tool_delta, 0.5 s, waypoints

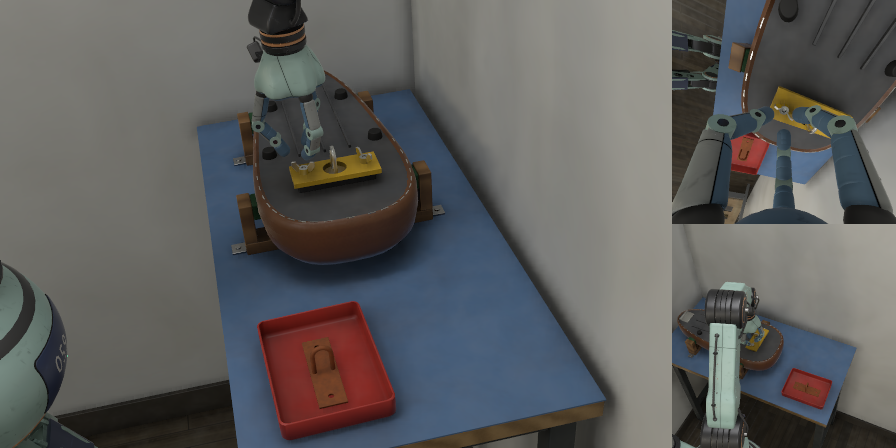R -108 587 1049, 1 100 1, 100 -1 7, 25, tips 0 -22 147, 17 10 147, -17 10 147. Base. Camera 767, -5 57 82, 100 10 0

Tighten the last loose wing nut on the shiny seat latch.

R490526438500500503616t500441501i553530501m447531501 B500500500
